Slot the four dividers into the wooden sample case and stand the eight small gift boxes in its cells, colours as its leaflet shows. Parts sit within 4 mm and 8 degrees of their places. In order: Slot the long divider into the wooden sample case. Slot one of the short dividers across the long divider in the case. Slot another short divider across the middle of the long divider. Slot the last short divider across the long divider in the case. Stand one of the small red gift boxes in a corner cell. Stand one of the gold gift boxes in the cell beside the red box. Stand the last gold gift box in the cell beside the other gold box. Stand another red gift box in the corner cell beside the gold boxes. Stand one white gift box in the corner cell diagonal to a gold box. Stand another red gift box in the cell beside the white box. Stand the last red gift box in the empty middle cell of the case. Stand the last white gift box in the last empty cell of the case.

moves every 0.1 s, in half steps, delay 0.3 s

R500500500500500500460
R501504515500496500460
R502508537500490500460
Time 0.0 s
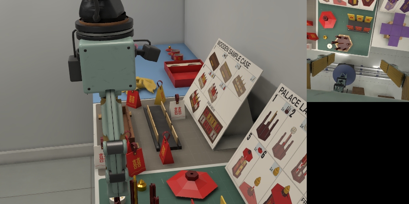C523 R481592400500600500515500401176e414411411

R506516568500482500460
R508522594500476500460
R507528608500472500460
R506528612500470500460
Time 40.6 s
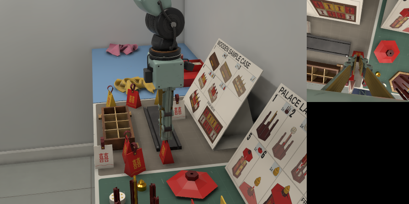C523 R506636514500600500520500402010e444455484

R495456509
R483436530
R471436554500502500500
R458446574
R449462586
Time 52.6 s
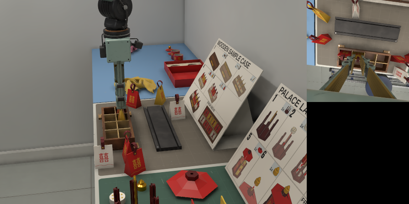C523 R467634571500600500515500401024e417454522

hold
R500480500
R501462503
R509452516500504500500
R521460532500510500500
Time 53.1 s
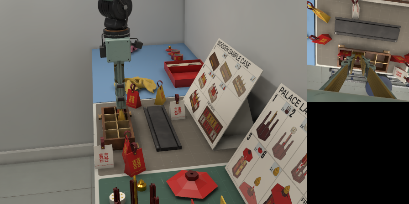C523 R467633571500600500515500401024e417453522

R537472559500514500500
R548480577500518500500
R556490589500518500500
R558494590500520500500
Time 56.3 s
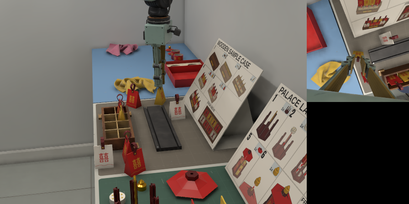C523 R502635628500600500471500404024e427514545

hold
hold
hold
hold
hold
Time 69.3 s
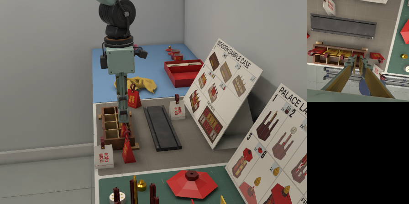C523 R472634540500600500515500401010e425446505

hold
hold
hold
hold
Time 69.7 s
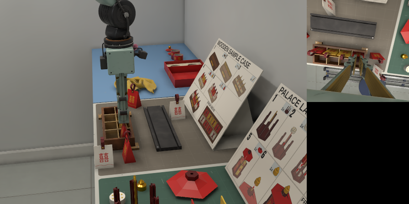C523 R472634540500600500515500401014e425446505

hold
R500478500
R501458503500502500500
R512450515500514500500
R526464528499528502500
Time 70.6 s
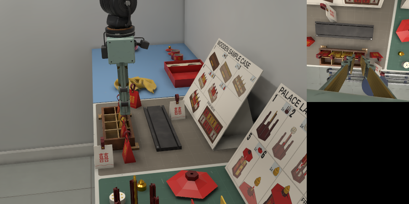C523 R475624544500600500502500400024e422443504

R546498550501540498500
R546496550501540496500
R547494548501540496500
R547496548503540499500
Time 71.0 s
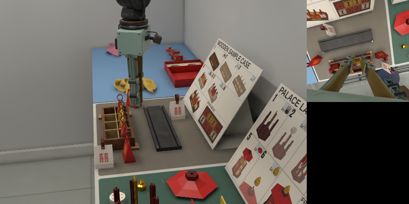C523 R485623554499600499472499404024e425450508

R545496547503540499500
R545496547503540497500
R546496550501540496500
R546496550501538498500
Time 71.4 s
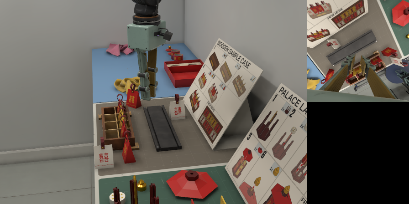C523 R495622564499600499445499416024e428457512

R546498550501538498500
R545496547503540497500
R546496550503540497500
R546500550503540497500
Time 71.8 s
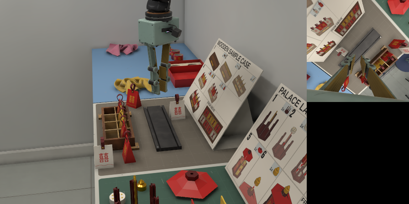C523 R504620574499600499423498436024e432467517

R545508549501538496500
R540516543501536496500
R524530527503524497500
R509538510503512497500
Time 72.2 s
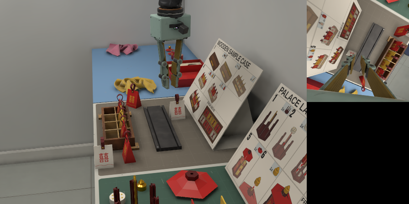C523 R514620585499600499408499461024e435479521

R502524501
hold
hold
hold
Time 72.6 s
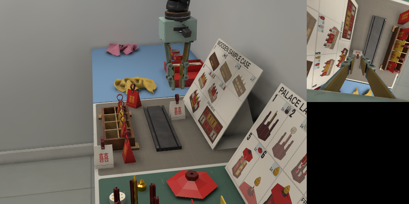C523 R518626589500600499403499476024e438487523

R500514500500498500500
R499528502
R499538502
R499536502
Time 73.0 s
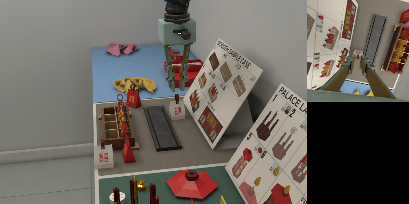C523 R519626589500600500403500476024e438487523

R500530500
R500524500
R500512500
R500502500
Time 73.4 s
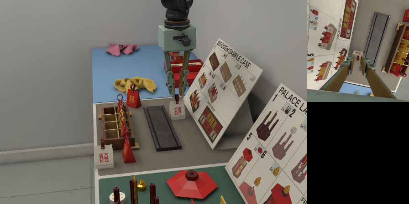C523 R518633590500600500403500475024e439491524

hold
R500500500500500500485
hold
hold
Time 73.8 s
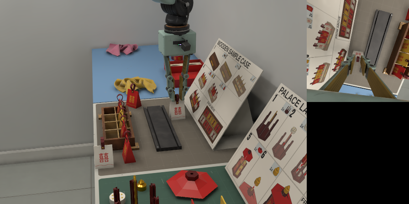C523 R518636589500600500403500475024e439492524

hold
hold
hold
hold
hold
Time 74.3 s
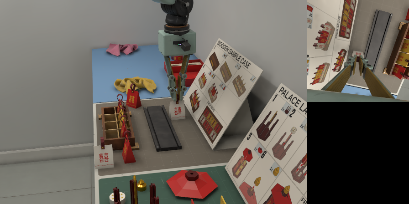C523 R518636589500600500403500475010e439492524

R500478500500494500500
R500454500500486500500
R496426499500476500500
R492416499500468500500
R485408499499462502500
R477406499499462502500
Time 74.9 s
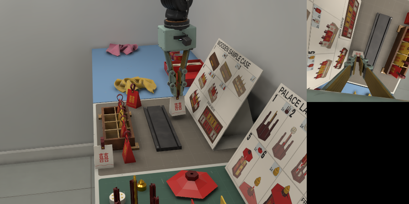C523 R518627589501600500406501466010e437486523

R472410497499462502500
R463412496497462501500
R454418497497464501500
R444426498497464501500
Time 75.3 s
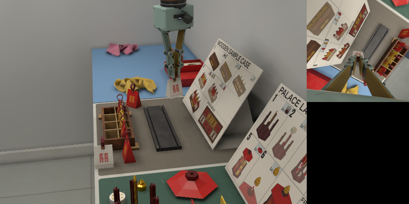C523 R514608589501600501419501441010e432472520

R434432494499462502500
R428440494499462504500
R420452494497464503500
R415460494497464503500
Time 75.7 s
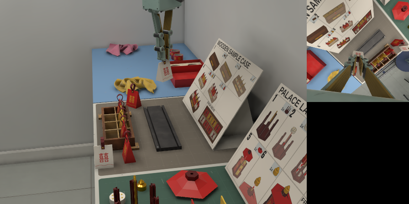C523 R503592588502600501438502422010e422455517

R409470494497462503500
R409480494497462503500
R407496494499464504500
R407510494499464504500
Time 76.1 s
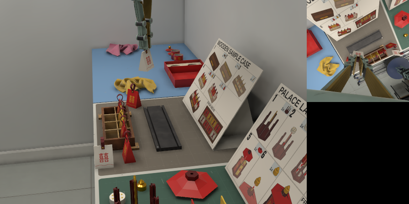C523 R485583587501600501462501408010e410440515

R415530494499464504500
R423550497497462503500
R440570496497462503500
R453580497499464502500
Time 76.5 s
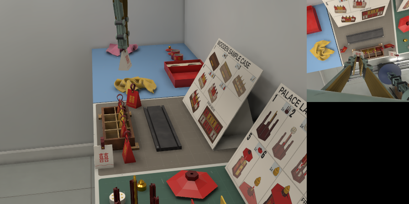C523 R466585586501600501488501401010e400432514

R468592495499474502500
R478598497499484502500
R487600500
R492594499
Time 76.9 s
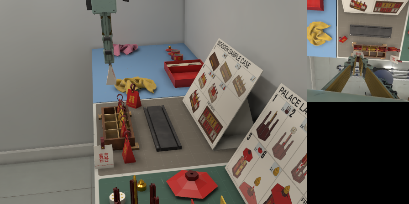C523 R456601585501600500513500401010e399436520

R496572501502500501500
R498548499
R498522499
hold
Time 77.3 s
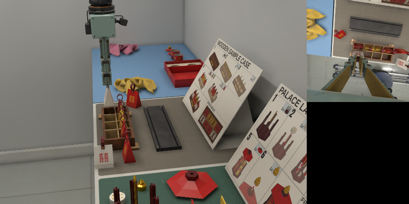C523 R454620585500600499516499401010e404446527

hold
hold
R500502500
R500506500
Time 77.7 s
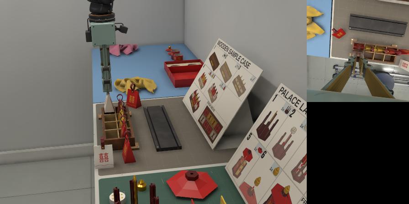C523 R454623585500600500516500401010e405448527

R500512500
R500520500
R500526500
R500532500
R500530500
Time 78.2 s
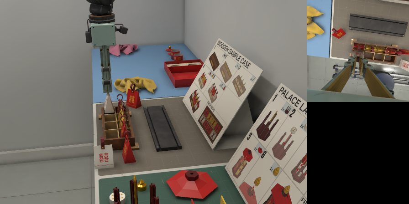C523 R454625585500600500516500401010e406449528

R502526501
R500520500
R500514500
R500506500
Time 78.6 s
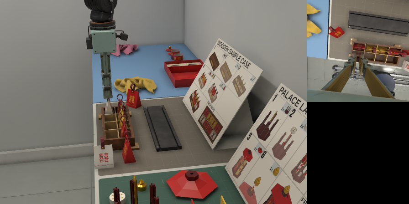C523 R454631585500600500516500401010e407453530

hold
hold
R500502500500500500514
hold
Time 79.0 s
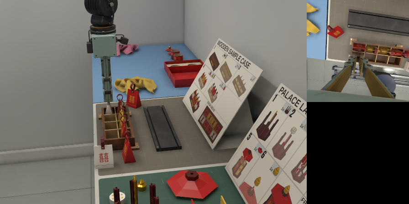C523 R454634585500600500516500401010e408455531

hold
hold
hold
R500498500
hold
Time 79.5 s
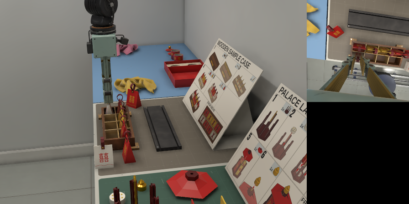C523 R454634585500600500516500401024e408455531

hold
hold
R500482500
R501462503
R508452513500490500500
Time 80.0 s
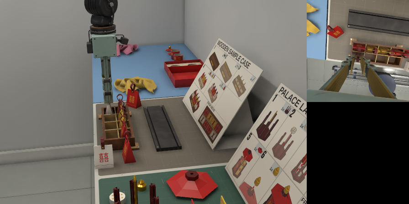C523 R454634585500600500516500401024e408455531

R516458527500480500500
R527470545500470500500
R534480556500466500500
R538490564500464500500
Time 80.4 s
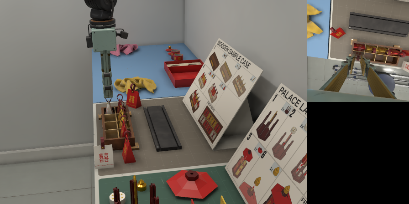C523 R455626587500600501520500402024e406451529

R538492564500464500500
R537492564501464498500
R539492564503464499500
R539494564503464499500
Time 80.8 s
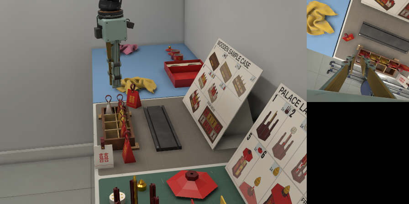C523 R462622599499600500544500410024e408458533

R538496562503466499500
R536508557503468499500
R528520548503470499500
R518530527503482497500
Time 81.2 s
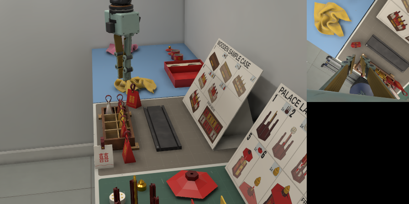C523 R470620612499600499566500425024e410468539

R507532511
R500522500503498497500
hold
R500498500503500499500
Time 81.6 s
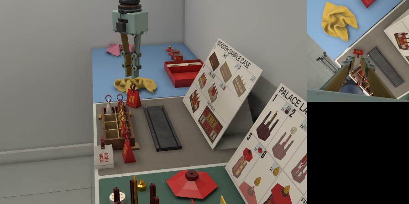C523 R475624620499600499578500437024e413478543

hold
R500504500
R498512499500502500500
R499524497500504500500
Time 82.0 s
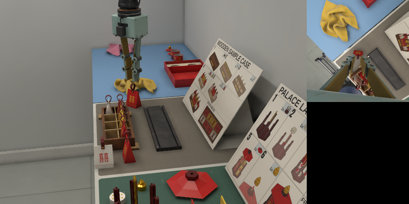C523 R475626620500600500578500437024e413477543

R501534498500504500500
R500536500
R500532500
R500526500
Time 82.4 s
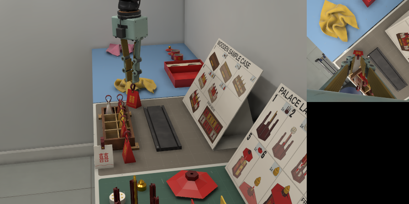C523 R475629620500600500577500436024e413480543

hold
R500504500
R500498500500500500485
R500500500
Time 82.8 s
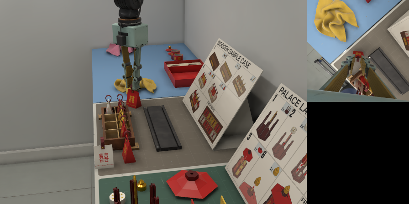C523 R475635620500600500577500436024e414483544

hold
hold
hold
hold
